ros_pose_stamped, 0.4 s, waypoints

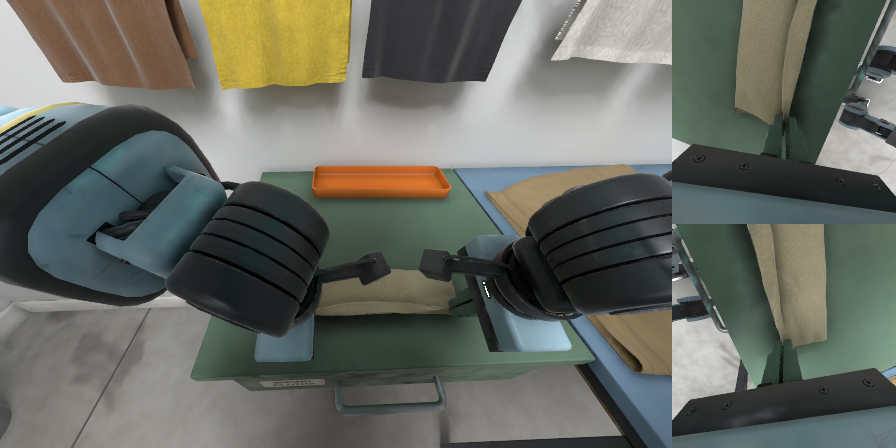R 385 -179 840, 26 0 -97, 97 3 26, 2. L 378 45 839, 26 -1 -97, -97 -1 -26, 7. Base. Head 0 45. Camera 242 0 1151, 71 0 -71, 0 -100 0
right_pose: {position: {x: 0.3848, y: -0.1788, z: 0.8397}, orientation: {x: 0.691, y: 0.711, z: 0.090, w: 0.095}}
right_gripper: {position: 0.0019}
left_pose: {position: {x: 0.3775, y: 0.0452, z: 0.8387}, orientation: {x: -0.706, y: 0.696, z: -0.095, w: 0.089}}
left_gripper: {position: 0.0068}
base: {forward: 0.0000, left: 0.0000, turn_left: 0.000}
head: {pan: -0.002, tilt: 0.786}

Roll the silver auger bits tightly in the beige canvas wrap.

right_pose: {position: {x: 0.3825, y: -0.1789, z: 0.8377}, orientation: {x: 0.691, y: 0.712, z: 0.089, w: 0.088}}
right_gripper: {position: 0.0033}
left_pose: {position: {x: 0.3758, y: 0.0451, z: 0.8377}, orientation: {x: -0.705, y: 0.697, z: -0.090, w: 0.090}}
left_gripper: {position: 0.0063}
head: {pan: -0.003, tilt: 0.783}
